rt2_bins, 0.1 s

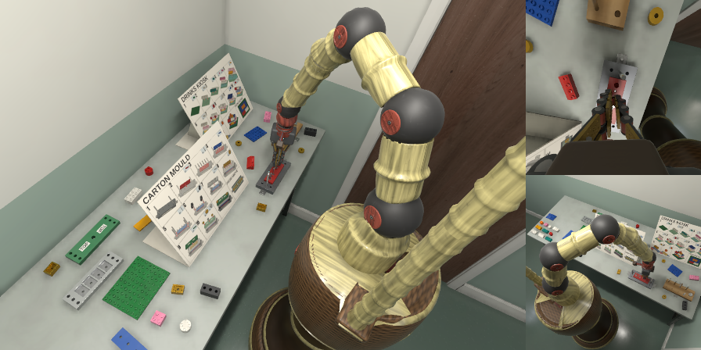R 477 -273 73, -1 0 -100, -91 -41 0, 5. Base. Camera 99 542 993, 31 -58 -75, -81 -58 11

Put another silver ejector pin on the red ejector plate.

0 128 128 128 128 128 128 255 128 128 128
